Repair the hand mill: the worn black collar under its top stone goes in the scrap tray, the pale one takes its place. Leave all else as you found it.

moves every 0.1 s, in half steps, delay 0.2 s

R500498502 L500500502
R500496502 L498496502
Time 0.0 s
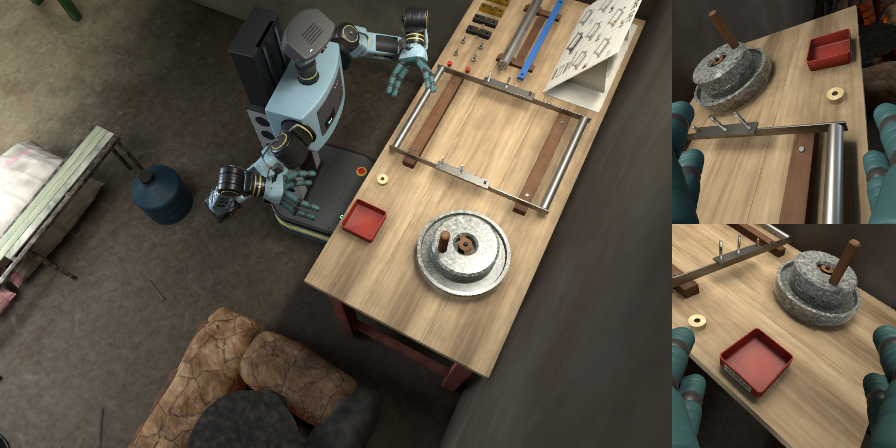C565 R447809413590544500512474404112t519434631i519566631m481566631r481434631e368853432 L522818505488537408413542528112t519566631i519434631m481434631r481566631e529867588

R498488502e500488500 L498488502e500488500
R498474502e500476502 L498474502e500476500
R497460504e500462502 L500460502e498462502
R499446504e500448500 L499448504e500450500
R499436504e501438494 L499436504e504438499
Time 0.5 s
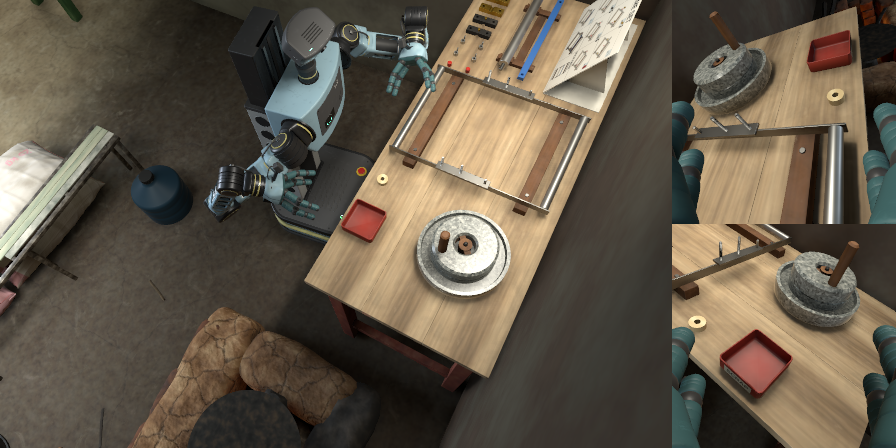C565 R447807413590544500512474404112t519434631i519566631m481566631r481434631e369850431 L522816505488537408413542528112t519566631i519434631m481434631r481566631e529864588

R500434502e501438492 L498434502e505436497
R500434502e503438494 L498434502e505438497
R498440502e500442498 L498440502e502442498
R498444502e500446500 L500446502e500446500
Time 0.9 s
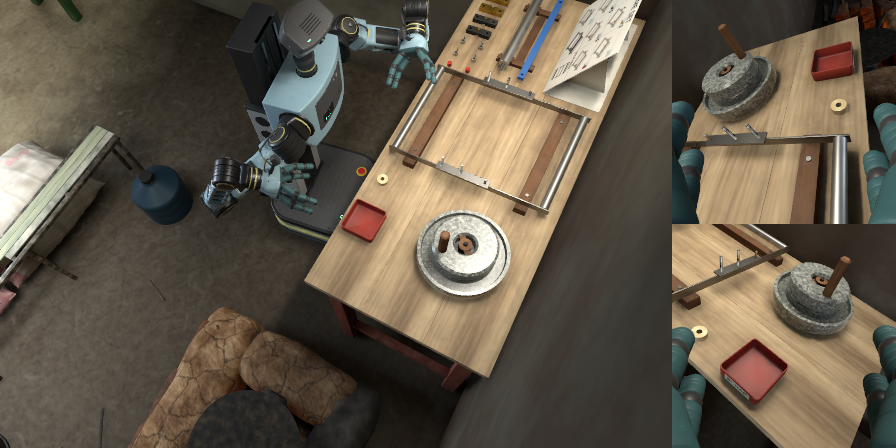C565 R447796413590544500512474404112t519434631i519566631m481566631r481434631e369840430 L522806505488537408413542528112t519566631i519434631m481434631r481566631e530853587

R498446502e500448500 L500446502e500448500
R500448502e500448502 L500448502e498450502
R500444502e500446500 L500444502e500444500
R499446504e500446502 L497446504e500448502
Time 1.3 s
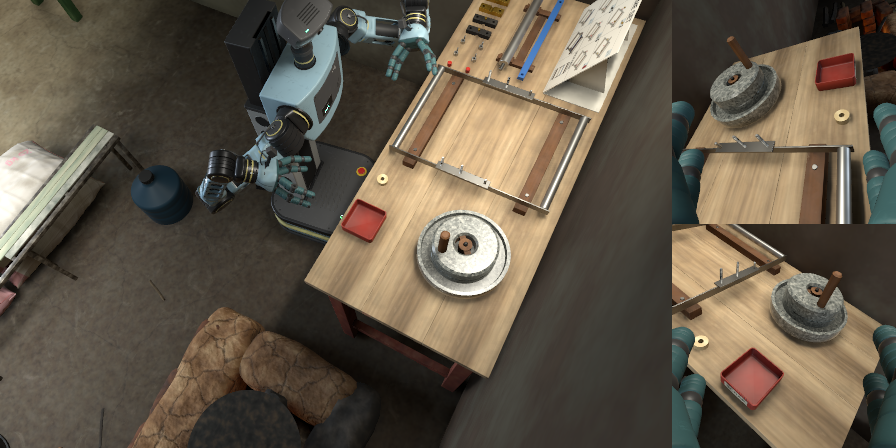C565 R447787413590544500512474404112t519434631i519566631m481566631r481434631e369830430 L522796505488537408413542528112t519566631i519434631m481434631r481566631e530844587

R497446504e500448500 L497446504e500446500
R497446504e500448502 L497448504e500448500
R498448502e500448502 L500448502e500450500
R500448502e500448500 L500448502e500448500
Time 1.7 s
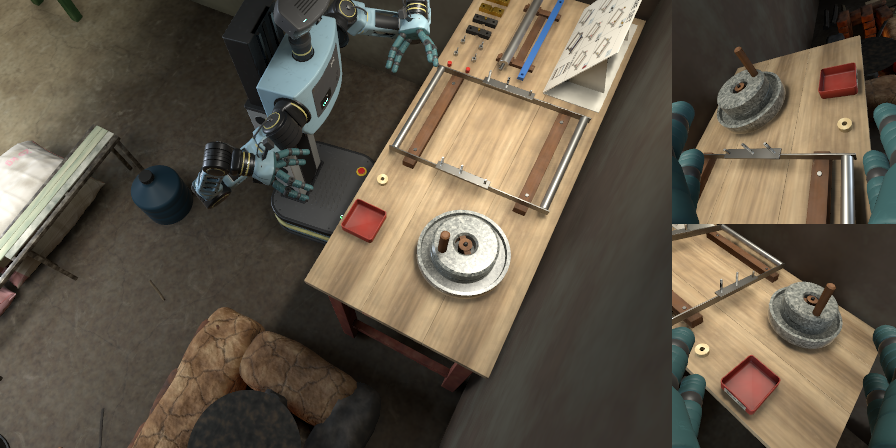C565 R447778413590544500512474404112t519434631i519566631m481566631r481434631e369822430 L522788505488537408413542528112t519566631i519434631m481434631r481566631e530836587

R500448502e500450500 L500448502e500450500
R499448504e500450500 L498448502e500450500
R499450504e500450502 L498450502e498450502
R497456504e499454508 L497456504e493456503
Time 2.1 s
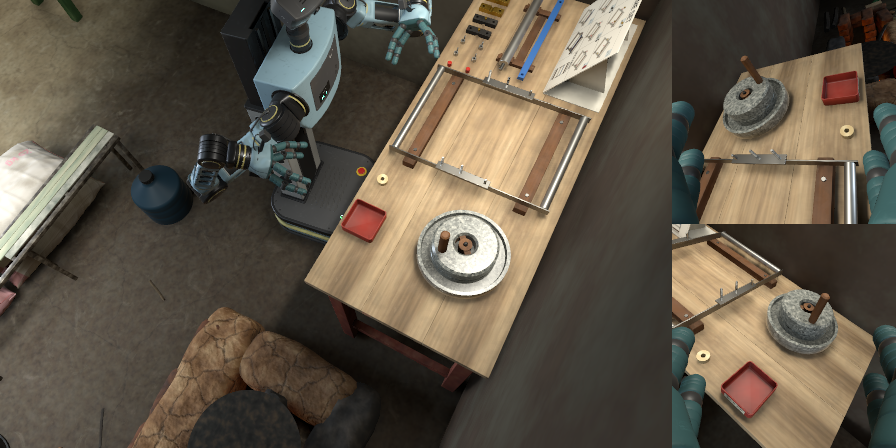C565 R447770413590544500512474404112t519434631i519566631m481566631r481434631e369813430 L522779505488537408413542528112t519566631i519434631m481434631r481566631e530827587

R498466502e497466507 L499468504e493468505
hold
L500492502
hold
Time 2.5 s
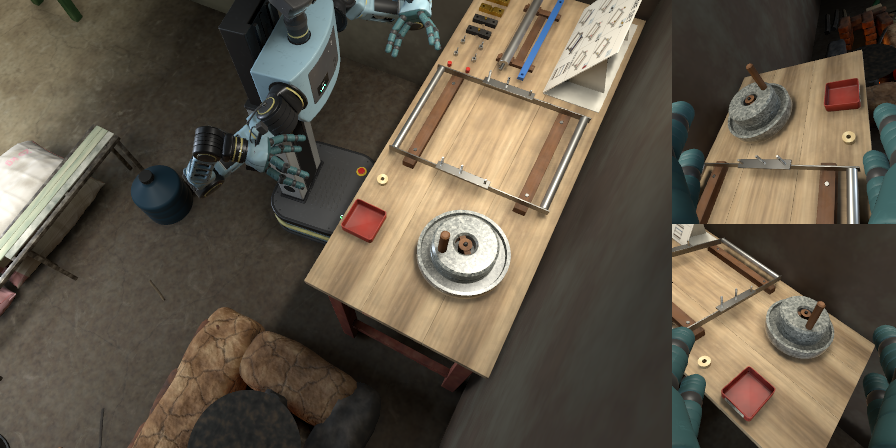C565 R447763413590544500512474404112t519434631i519566631m481566631r481434631e368807432 L522772505488537408413542528112t519566631i519434631m481434631r481566631e529821588

hold
hold
hold
B500498500
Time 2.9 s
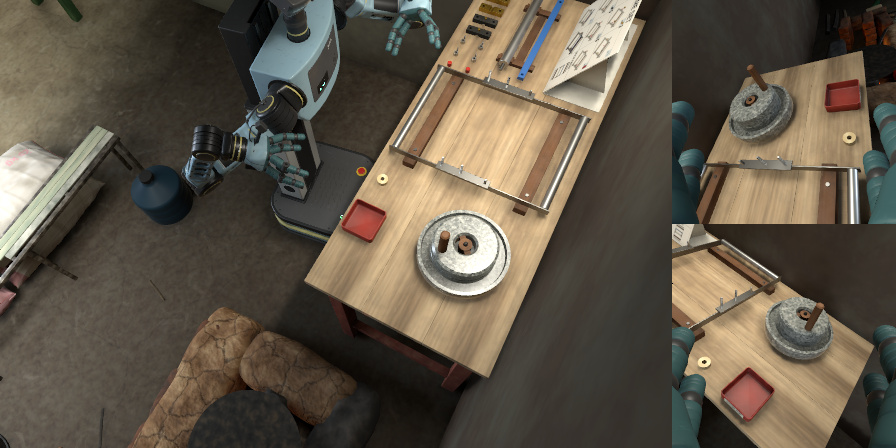C565 R447763413590544500512474404112t519434631i519566631m481566631r481434631e368807431 L522772505488537408413542528112t519566631i519434631m481434631r481566631e529821588

B500491498
B500482496
L495498495 B500472495
B500463494
B500455492
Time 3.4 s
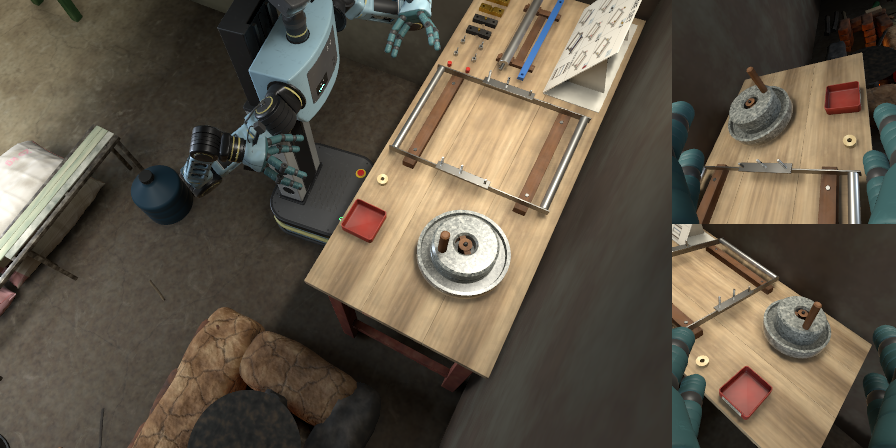C565 R445762409590544499512474404112t519434631i519566631m481566631r481434631e365807425 L520772501488536408414542528112t519566631i519434631m481434631r481566631e527821580

B500449490
B500444489
B500440489
B500438489
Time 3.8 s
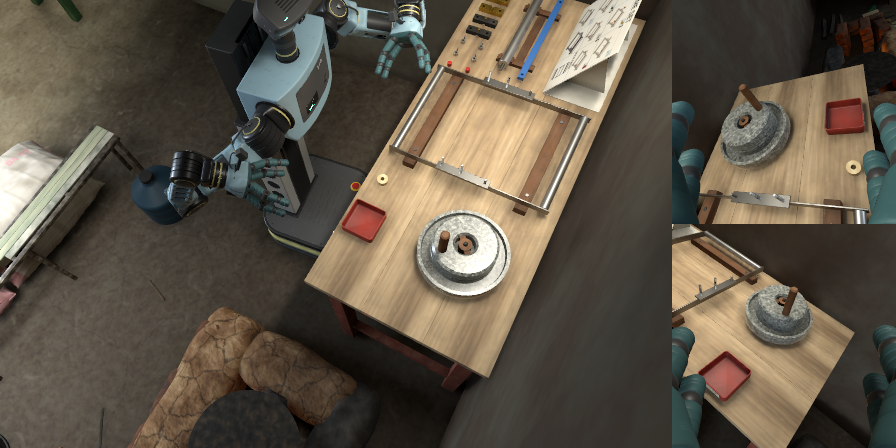C565 R434763389590544497509474404112t519434631i519566631m481566631r481434631e354807407 L511772479485537408414542530112t519566631i519434631m481434631r481566631e520821557

B500438489
B500440489
B500442489
B500446490
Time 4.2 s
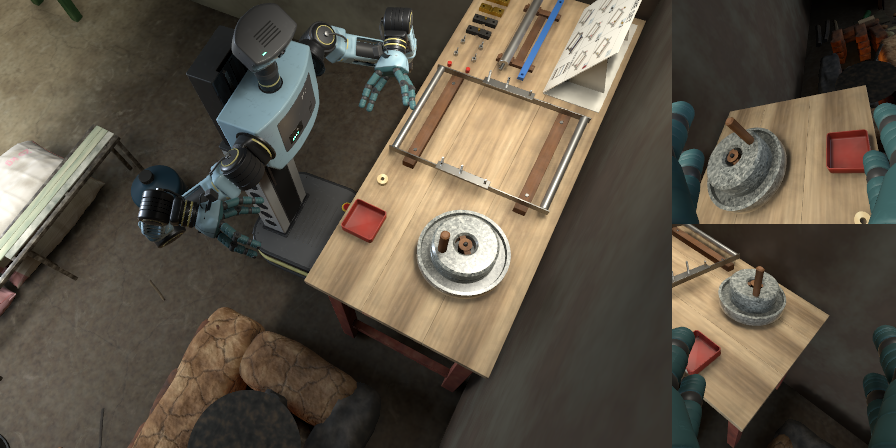C565 R418763363590544494506475403112t519434631i519566631m481566631r481434631e339807385 L499772450482537409416542533112t519566631i519434631m481434631r481566631e511821529

B500452491
B500459492
B500467494
B500476496
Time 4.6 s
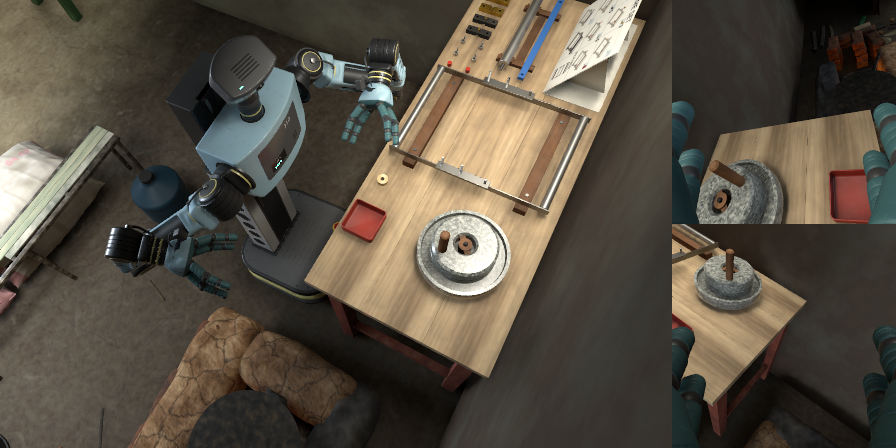C565 R405763343590544491503475403112t519434631i519566631m481566631r481434631e327807367 L488772427479537409417542536112t519566631i519434631m481434631r481566631e502821507

B500485497
hold
hold
hold
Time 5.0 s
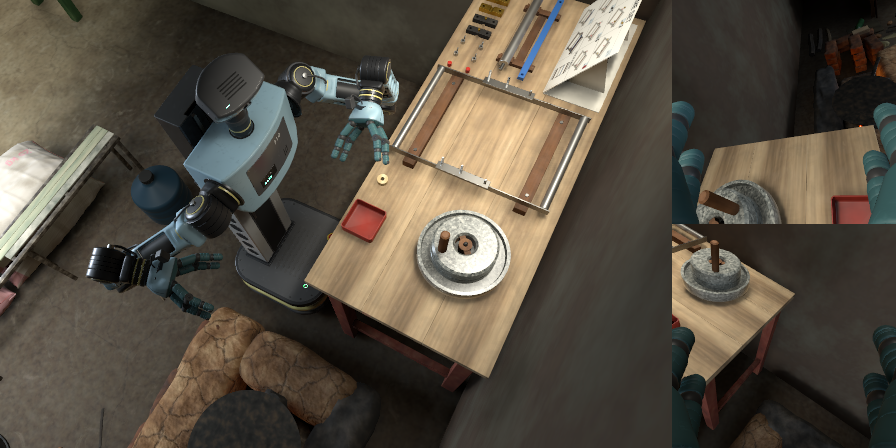C565 R399763335589544490502475403112t519434631i519566631m481566631r481434631e323807362 L483772418478537410417542537112t519566631i519434631m481434631r481566631e499821500

hold
hold
hold
hold
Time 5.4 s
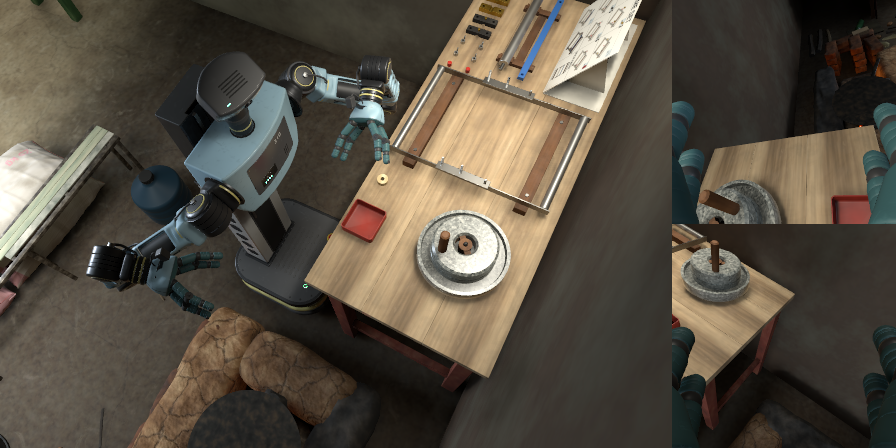C565 R399762335589544490502474403112t519434631i519566631m481566631r481434631e323807362 L484772419478537410417542537112t519566631i519434631m481434631r481566631e500821500

hold
R503496505t500501500i500499500m500499500r500501500 L501500504t500499500i500501500m500501500r500499500
R519490508500498500500t500505500i500495500m500495500r500505500 L510502502t500495500i500505500m500505500r500495500
R541484512502496500500 L522508502502498502500
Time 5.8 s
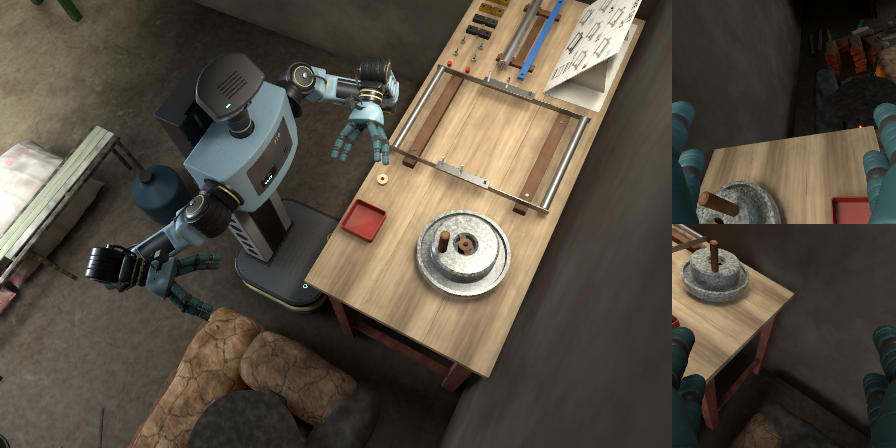C565 R399763335589544490502474403112t519434631i519566631m481566631r481434631e323807362 L484772419478537410417542537112t519566631i519434631m481434631r481566631e500821500

R574482520502492502500i500497500m500497500r500503500 L536514501
R601484525502490502500t500507502i500489503m500489503r500511503 L549522501503498505500t500493502i500512503m500512503r500488503
R623494529504486503500t500501500i500499500m500499500r500501500 L561530499503496507500t500499500i500501500m500501500r500499500
R634506533504484503500t500507501i500489502m500489502r500511502 L569538499505494507500t500493501i500511502m500511502r500489502
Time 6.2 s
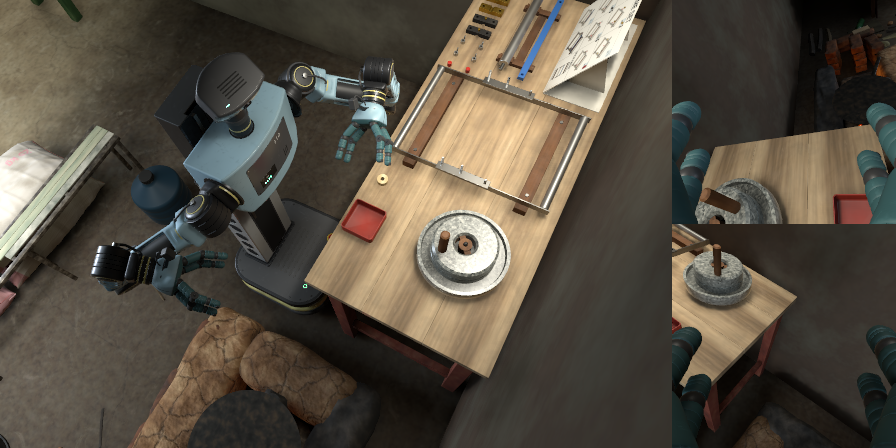C565 R407760337589545493505475403106t519439631i519561631m481561631r481439631e325801356 L488773418478537410416541537106t519561631i519439631m481439631r481561631e499822501

R638518534506482501500t500512502i500482502m500482502r500518502 L573544499505494507500t500502499i500496499m500496499r500504499
R640528536506480501500t500498499i500504498m500504498r500496498 L575548500504494509500
R638536534506480501500 L575552500506494509500i500494498m500494498r500506498
R636542534506480503500t500491498i500513497m500513497r500487497 L575554500506492511500
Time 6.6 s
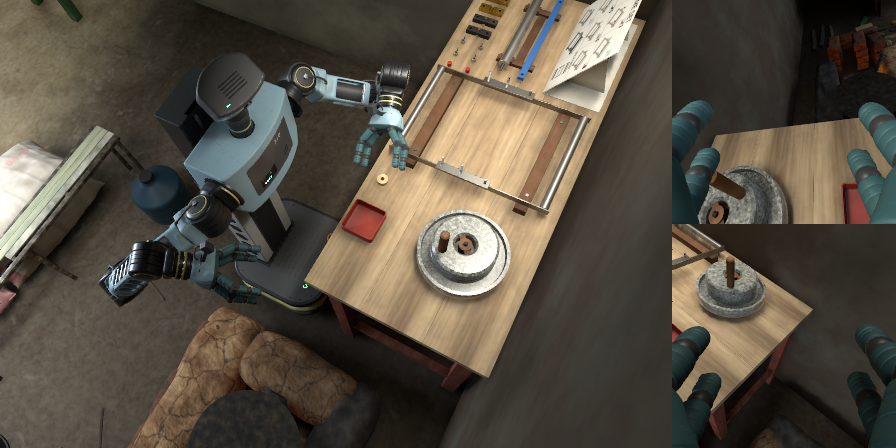C565 R429762341588547502514478403083t519449633i519548634m481548634r481452634e332793345 L499780418479539410414536536097t519557632i519444633m481444633r481556633e497825503

R634548533506478503500 L573554499506492511500i500499499m500499499r500501499e492512500
R634554533506478503500 L573554499506492511500
R632558533506478503500 L573556499508492512500
R630560532506478503500 L573556499508492510500
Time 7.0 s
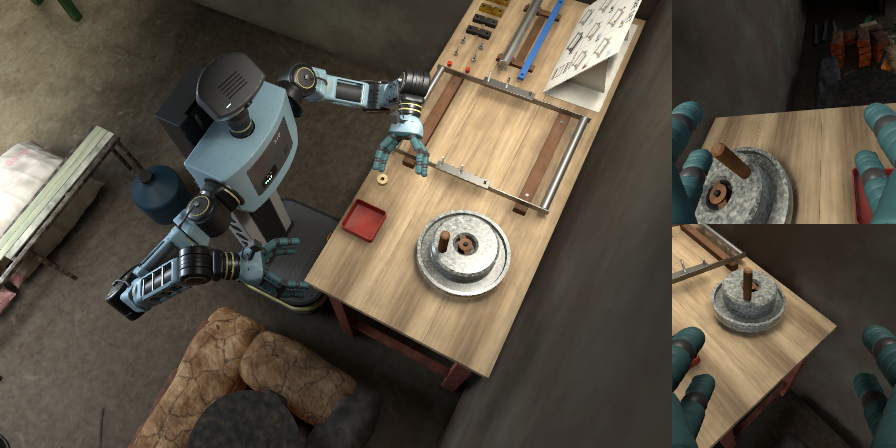C565 R452769346586549514526482405103t519440631i519560631m481560631r481440631e345787334 L512789417480540411410529534104t519560631i519440631m481440631r481560631e496827504

R628562532506476503500 L571556499508490512500
R629566530507476503500 L571556499508490512500
R627570530507478503500 L571558499508490512500
R625572529507478503500e619510482 L571558499508492512500
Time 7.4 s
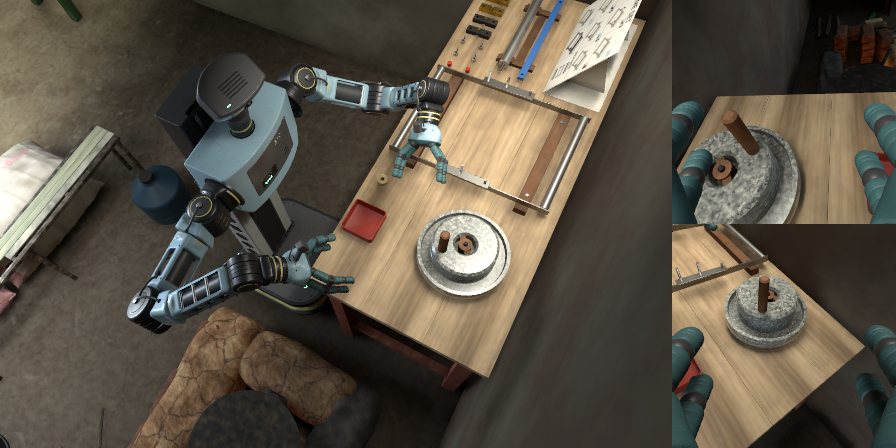C565 R474778351582550528539486409104t519440631i519560631m481560631r481440631e364786326 L524798417481543412407521531104t519560631i519440631m481440631r481560631e495827504

R623576529506478503500 L569560499508492512500
R623578529506478503500 L569560499508492512500
R621582527506480503500 L569558499506492509500
R619584526506480503500 L568560496506492509500
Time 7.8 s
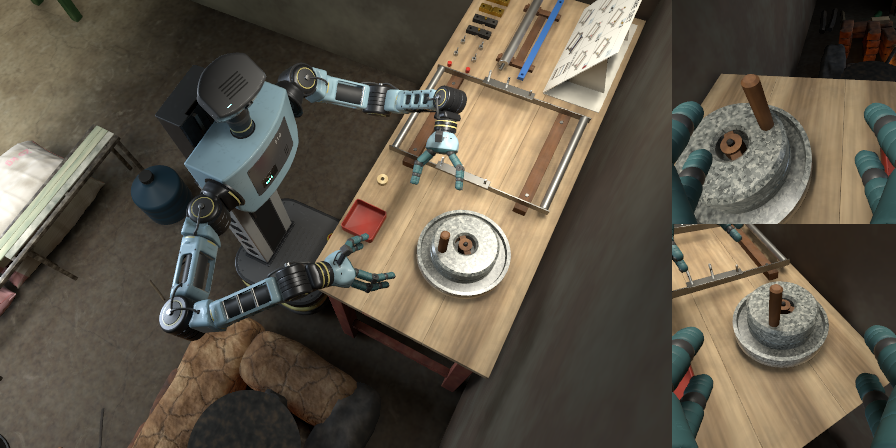C565 R495790356576550541552491415104t519440631i519560631m481560631r481440631e384788323 L536808416481545413405513528104t519560631i519440631m481440631r481560631e497826502

R615588526504480503500 L568560496506492509500
R611592527504482503500 L566560496506492509500
R607598526504482503500 L564558498507492507500
R603602525504484503500 L559556499507494507500
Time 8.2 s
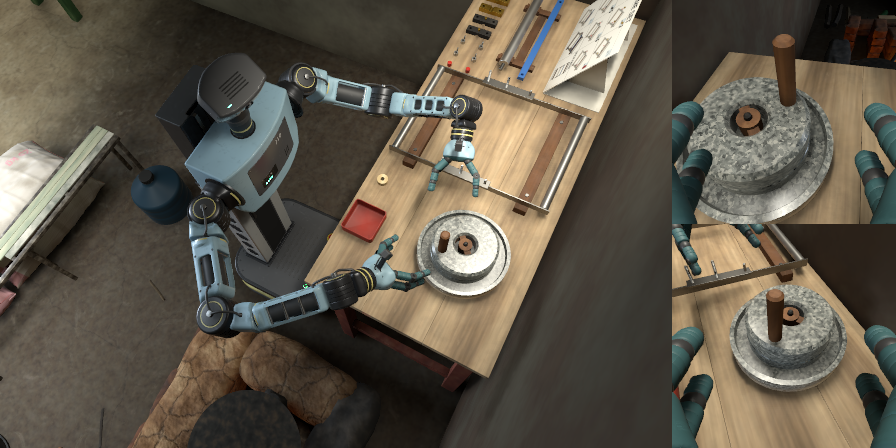C565 R514804360569551552562496422104t519440631i519560631m481560631r481440631e404794327 L548818415482547414403506524104t519560631i519440631m481440631r481560631e499823498

R589602523504486503500 L551550497505496505500
R574600520504488501500 L541542498503496505500
R550588515502492500500 L529534497504496503500
R529572509502494500500 L521526498
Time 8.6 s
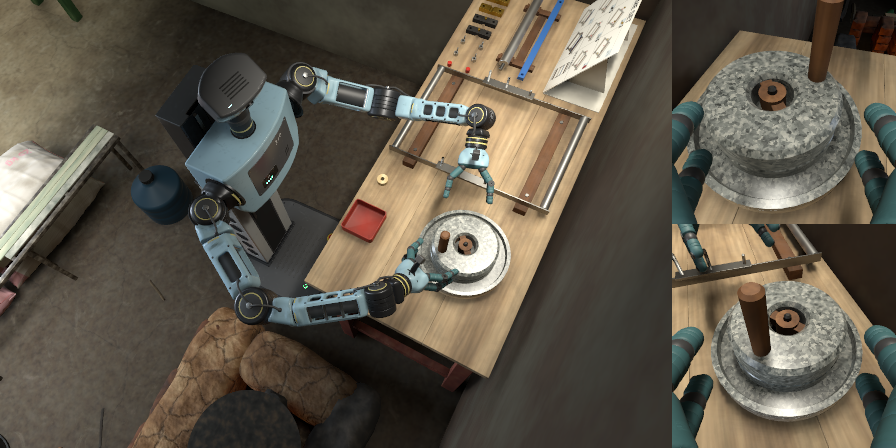C565 R531821364562551560570499428104t519440631i519560631m481560631r481440631e422801337 L559828415482549415402501522104t519560631i519440631m481440631r481560631e501818492

R511544504 L511516498
hold
hold
hold
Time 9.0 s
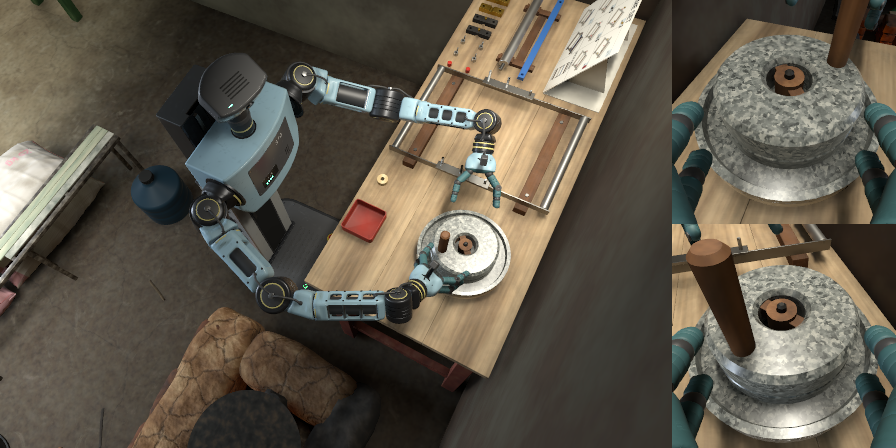C565 R537832366560550563572500431104t519440631i519560631m481560631r481440631e427805342 L562832414482550415402500520104t519560631i519440631m481440631r481560631e502816490

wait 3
L496498501
L493496503
R496496501
hold
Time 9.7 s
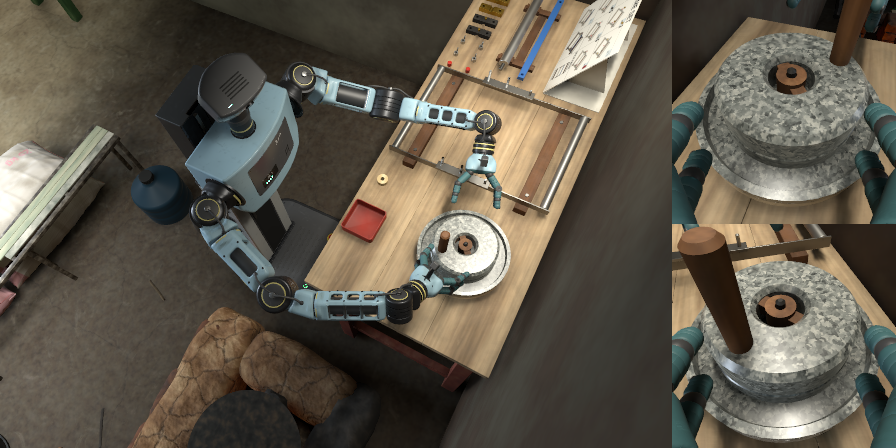C565 R537832366560550563572500431104t519440631i519560631m481560631r481440631e427805342 L562832414483550415402500520104t519560631i519440631m481440631r481560631e502816490

hold
hold
R498508498 L496508497
R499518496 L495518493
R500530498 L494530487
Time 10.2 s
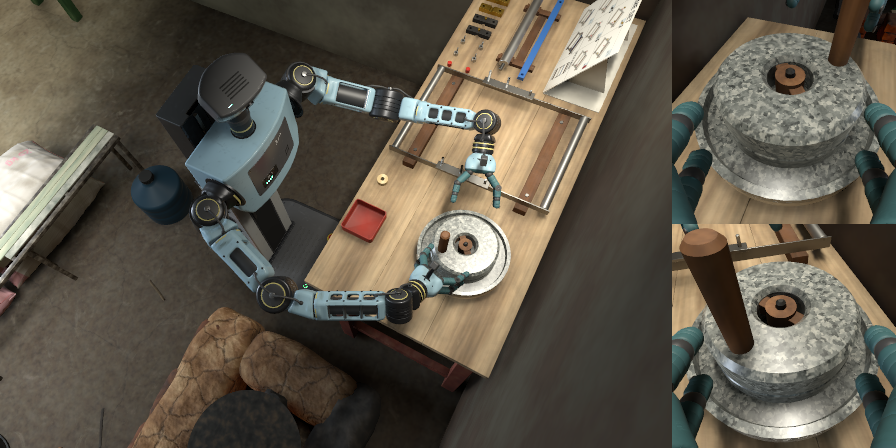C565 R537832366560550563572500431104t519440631i519560631m481560631r481440631e427805342 L562832414483550415402500520104t519560631i519440631m481440631r481560631e502816490

R502538500 L493536482
R504542509 L490540480
R507540516 L486540477
R509534526 L482534474
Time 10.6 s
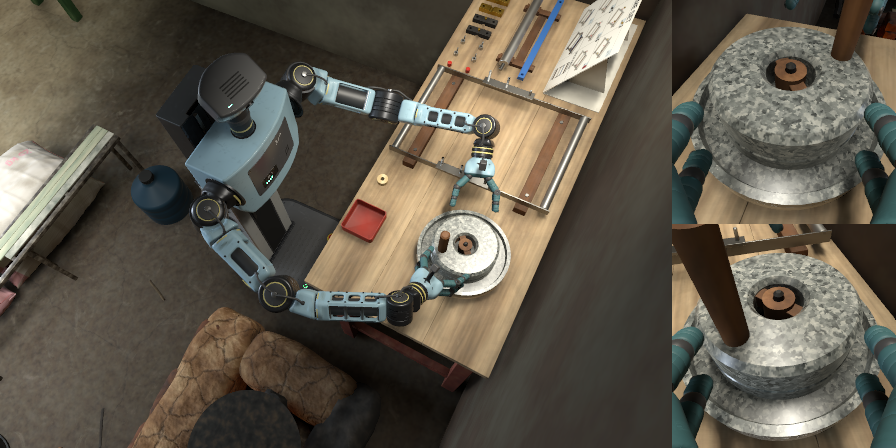C565 R537837365560550563572500431104t519440631i519560631m481560631r481440631e428807344 L562837412482550415402500520104t519560631i519440631m481440631r481560631e501818489

R511526528 L481526472
R512516533 L479516470
R514508535 L478508467
R515502541 L474502463
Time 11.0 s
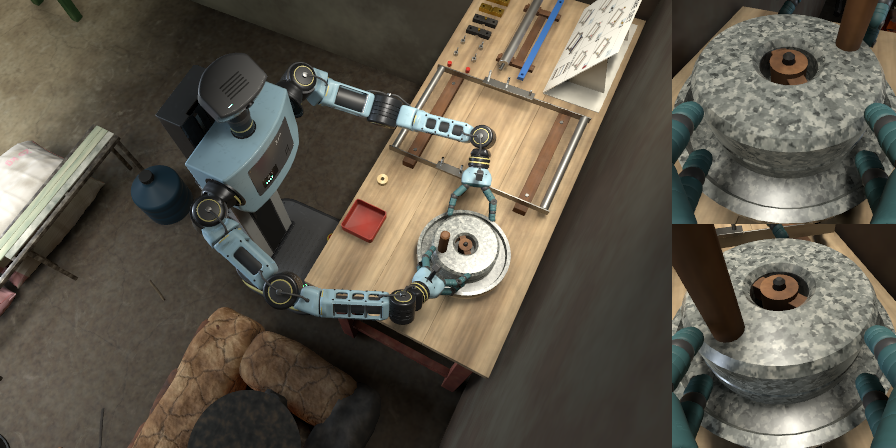C565 R539843369560550563572500431104t519440631i519560631m481560631r481440631e431810347 L560843407483550415402500520104t519560631i519440631m481440631r481560631e499820487

R514500543 L472500462e490510478
R516498548m500496501r500502501 L473498460
R516496548m500491503r500505502 L473498460m500508503
R513496541500498498500m500484506r500508503 L476496465m500515506r500495502
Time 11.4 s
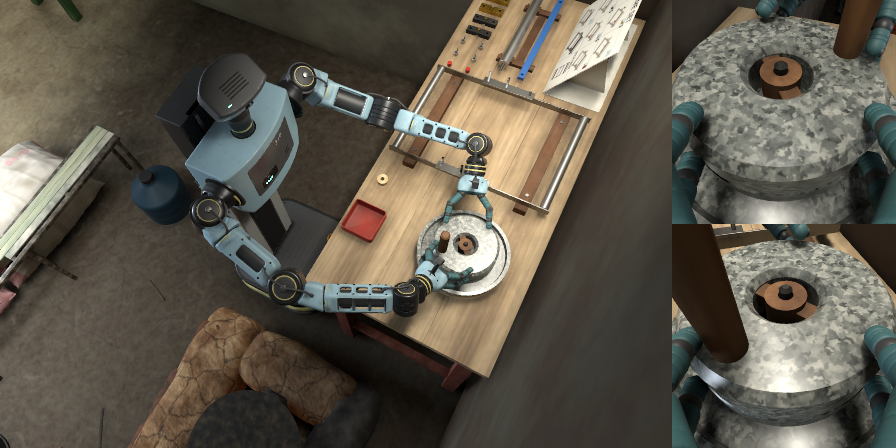C565 R542844374560551562571500430104t519440631i519560631m481570627r481435629e433810349 L556844403483551415402500519104t519560631i519440631m481430627r481563630e498822485

R509496536m500477509r500511504 L479498472m500522509r500492503
Rm500470511r500514504 Lm500529511r500489504
Rm500465512r500517505 Lm500535513r500486505
Rm500460513r500519506 L487496481496506501500m500541513r500485505
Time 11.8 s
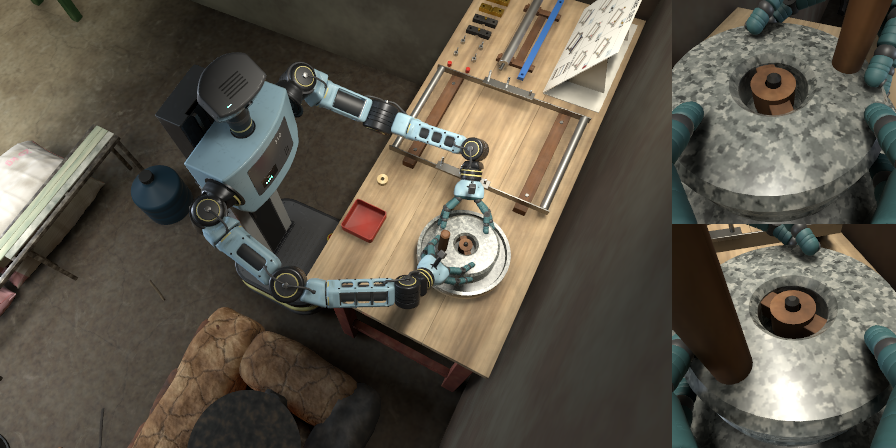C565 R543844377561552560570500429104t519440631i519560631m481581622r481430628e433809350 L555844400485551416402500517104t519560631i519440631m481418621r481568628e497824485

Rm500456513r500521506 Lm500545513r500483505
Rm500452513r500523506 Lm500549513r500481506
Rm500448512r500526507 Lm500554513r500479506
Rm500444511r500528507 Lm500558512r500477506
R505494527m500440511r500530507 Lm500561511r500475507
R505490527m500437509r500532507 L483492481m500564509r500473507
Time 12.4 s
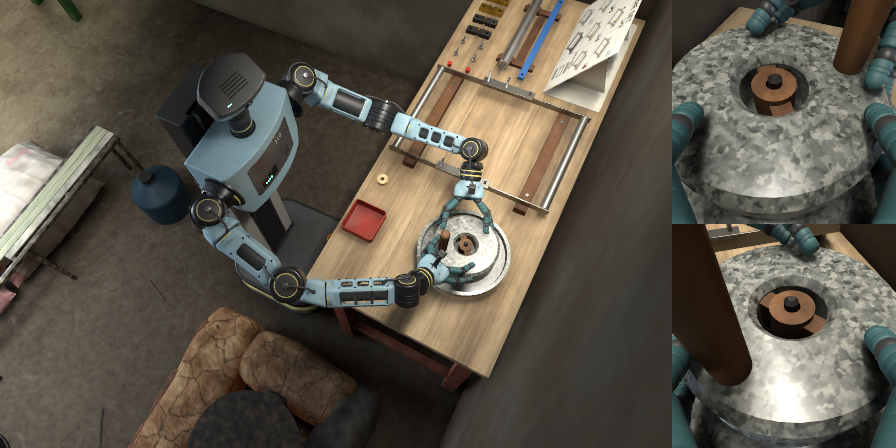C565 R543844377561552560570500428104t519440631i519560631m481579623r481430627e433809349 L555844400486551415401500516104t519560631i519440631m481420623r481569628e497824485

R505486529m500436509r500534507 L481488480m500564509r500471507
R502480531r500536507 L481482482r500469507
R500470531r500539507 L479474484r500467507
R500462533r500541507 L477466483r500465507
R500454533r500543507 L477458483r500463507
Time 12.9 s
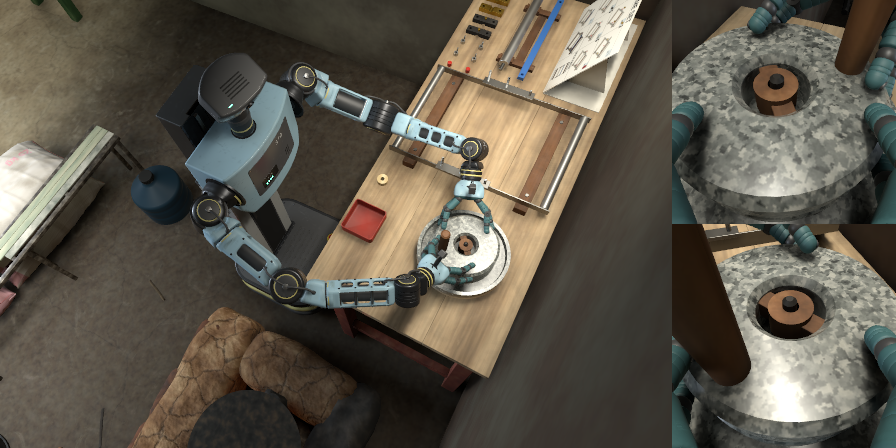C565 R543844377561552559569500428104t519440631i519560631m481578623r481429627e432809348 L555843400486552416401499516104t519560631i519440631m481421623r481570628e497824486

R498454532r500545506 L477458483r500461506
R500464531r500547506 Lr500459506
Rr500549505 Lr500458505
Rr500551505 L479482480r500456505
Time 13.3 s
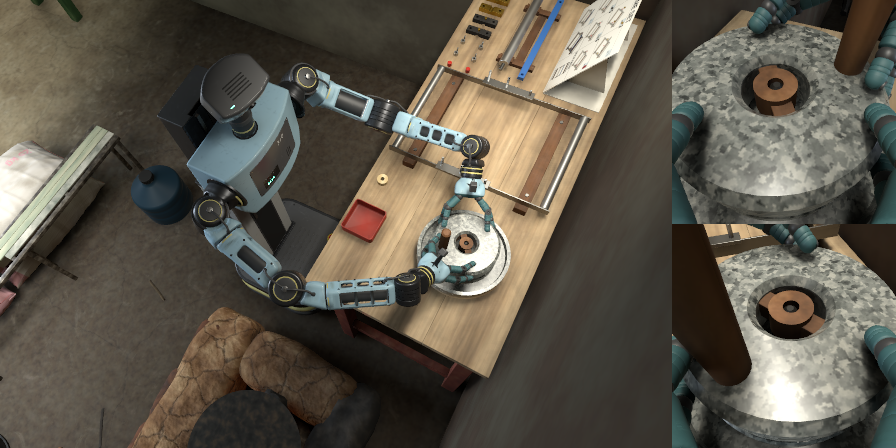C565 R543840377561552560570501428104t519440631i519560631m481578623r481430627e432807347 L555840400486552416401499516104t519560631i519440631m481421623r481569628e497824487

Rr500552504 Lr500455505
R500480531r500554504 Lr500454504
Lr500452504
Lr500451503
R503478529 L479482480r500451503
R503466529 L481468480r500450503
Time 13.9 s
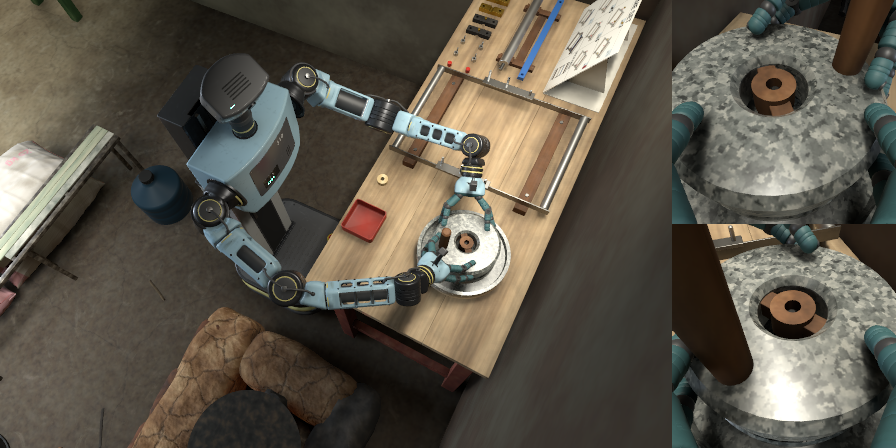C565 R543840377560552560570501429104t519440631i519560631m481580623r481432628e432807347 L555839400485552416401499517104t519560631i519440631m481420623r481567629e497823487

R503448529 L481452480r500449503
R499432528 L479436480
R497424528 L475428481
R487432524e505474497 L466434477r500449503
R477444516 L455446471
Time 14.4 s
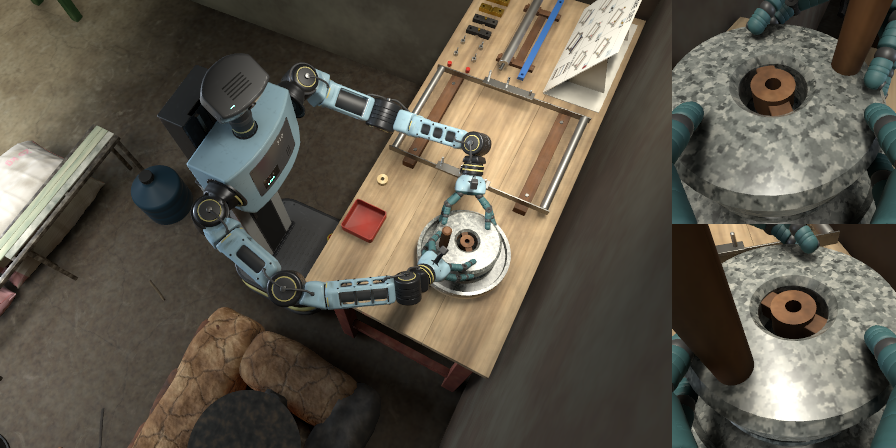C565 R543835377560552560570501429104t519440631i519560631m481580623r481432629e431804346 L555834400485552416401498517104t519560631i519440631m481420622r481566629e499821487

R458458508 L438462462
R443468500 L423472455
R425476490501492494500 L404480447494504497500e476538487
R412480483 L391482443
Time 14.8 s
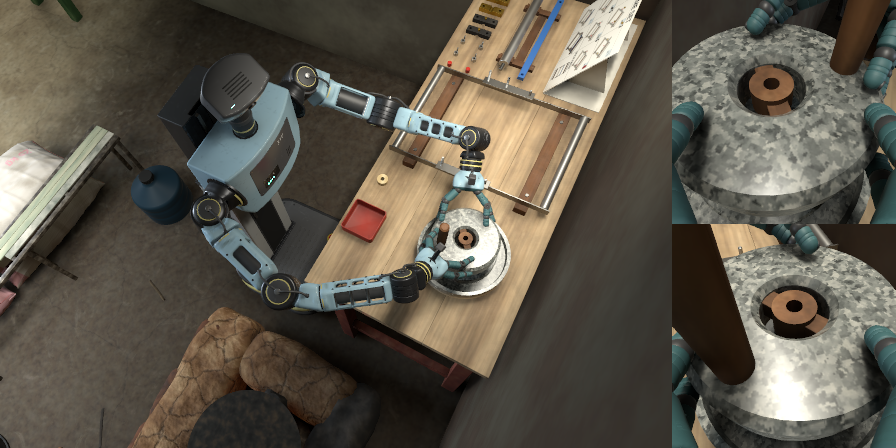C565 R539829375560552560570501429104t519440631i519560631m481580622r481433629e426802340 L550828398485552416402499517104t519560631i519440631m481419622r481566629e498823488

R404482480503490494500 L381484439494502499500
R400482477 L380484437
R400488477503490494500 L379488439492502499500
R400492477 L379494439492502499500
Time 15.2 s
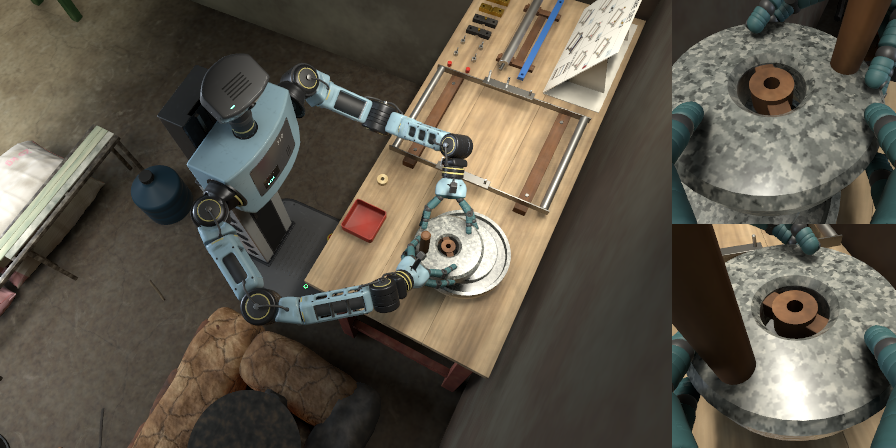C565 R524828368560552561571501430104t519440631i519560631m481580622r481433629e411803331 L536828391486552416401499516104t519560631i519440631m481419622r481566629e493831489

R402502478501488496500 L381504441494500499500
R404512478 L383512441e462536475
R408524481503490496500 L387524442494502499500
R412534483503490496500 L390534445492502499500
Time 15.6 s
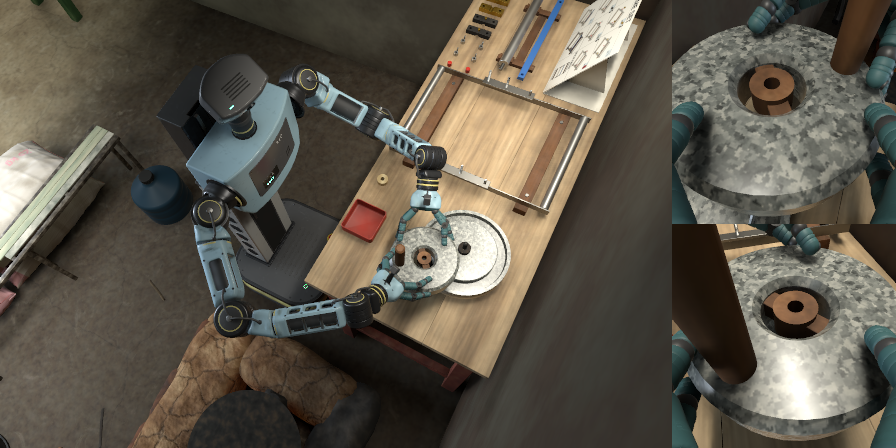C565 R507830361559552562573500431104t519440631i519560631m481581622r481433629e396804326 L518829384488552416401499514104t519560631i519440631m481419622r481566629e488836489

R419546487 L398544448
R427556490 L405556452494502499500
R438568496 L417568456
R449576501e475514503 L428576462e454532487
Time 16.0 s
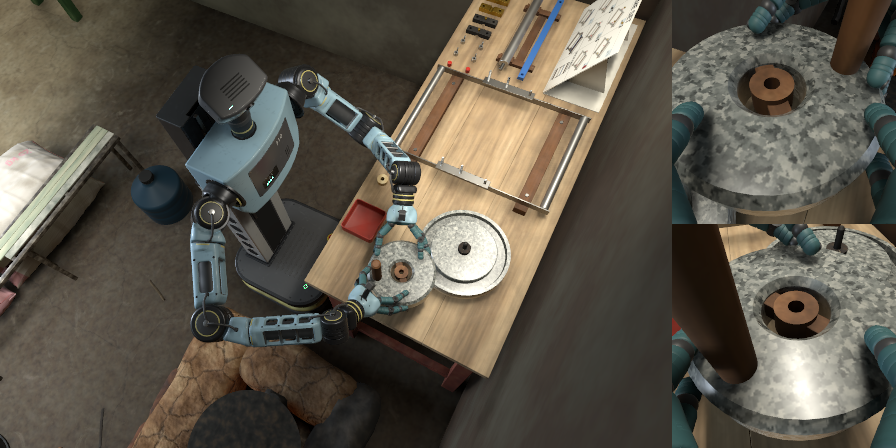C565 R492838354558552563574501433104t519440631i519560631m481581622r481434629e382805325 L503837377489552415401499512104t519560631i519440631m481419622r481566629e481843488

R466576510 L445576469e457528490
R479572516 L458570474
R492558521e510538510 L471556480
R498542522e512544512 L480540486
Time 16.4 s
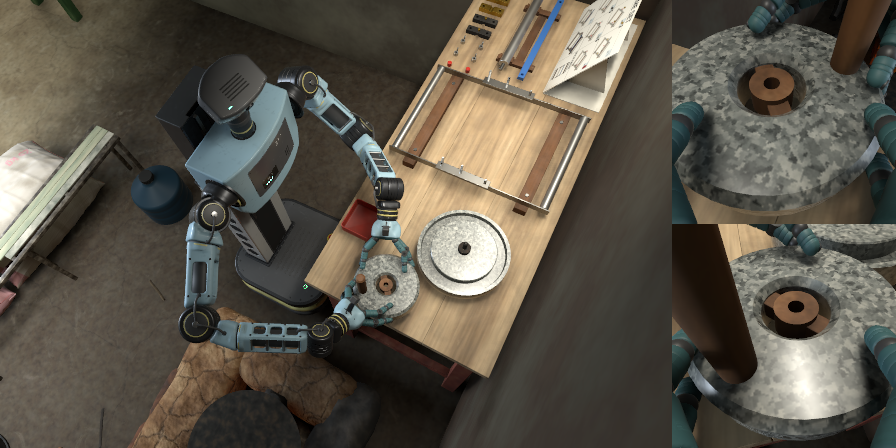C565 R483852350557552564574501433104t519440631i519560631m481581622r481434629e377807326 L494852373489552415401498512104t519560631i519440631m481419622r481566629e474848488

R499520514e512544512 L491520496
R498504502e510538512 L500504508
R496498489e510536512 L508496520r500450502
R494498479e508538514 L516498525
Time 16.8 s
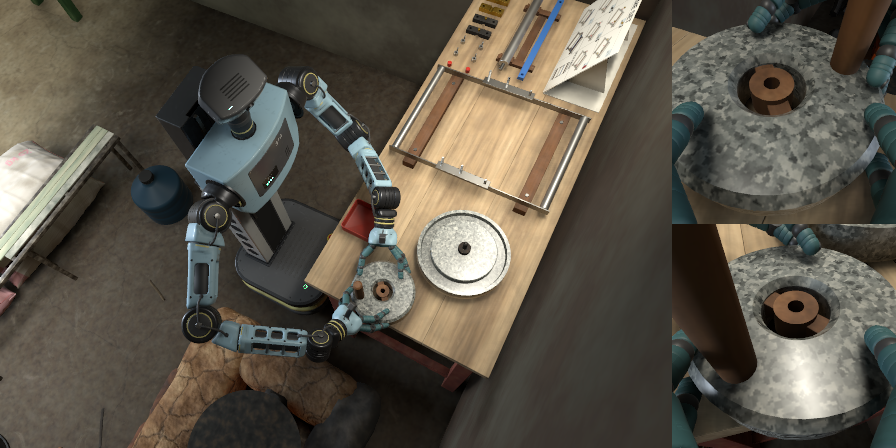C565 R482859349557551564575501433104t519440631i519560631m481580623r481434630e377812327 L493859373489551415401499512104t519560631i519440631m481420623r481565630e472849490

R495500473e505540515 L517500528
R495500473e505538515 L519500528
R496498479e506528511 L516498523r500462499
R498494487m500463499r500531499e505518507 L510494514m500535498r500473498
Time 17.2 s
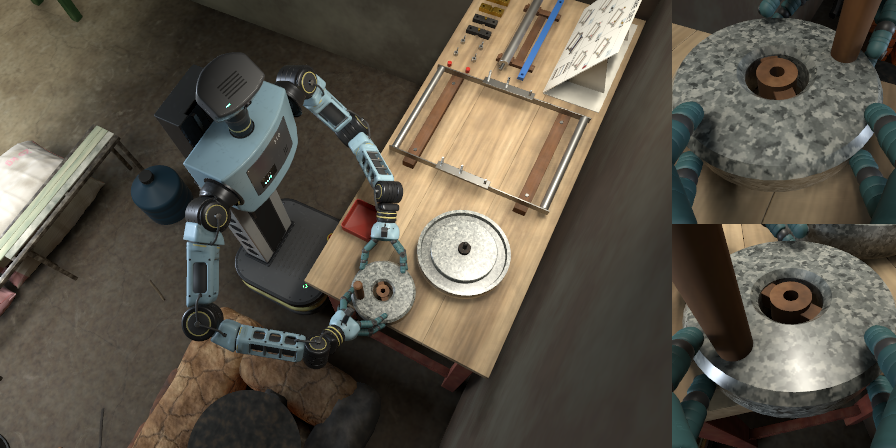C565 R480859343557551565575500434104t519440631i519560631m481559632r481447633e377817329 L496859378489551415401500513104t519560631i519440631m481443632r481550633e474849494

R501494496502498498500m500473498r500521499 L505494507m500525498r500483499
Rm500483498r500513499 Lm500516499r500491500
Rm500491499r500506499 Lm500508500r500498500
Rm500497500r500501500 Lm500502500r500504500
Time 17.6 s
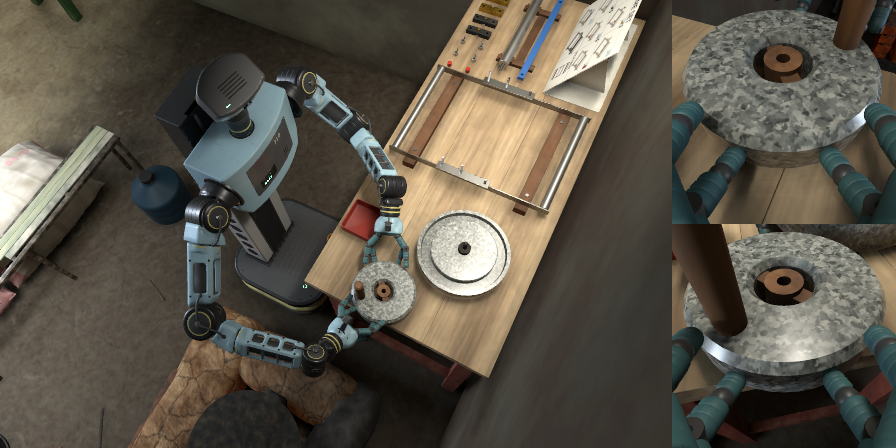C565 R479859340556551565576500435104t519440631i519560631m481534634r481465635e377819330 L498859381488551415401500514104t519560631i519440631m481466634r481533634e474849496

Rm500502500r500496500 Lm500496500r500509500
Rm500508500r500491500 Lm500491500r500514500
Rm500512500r500487499 Lm500486500r500519498
Rm500516499r500485498 Lm500484499r500518497
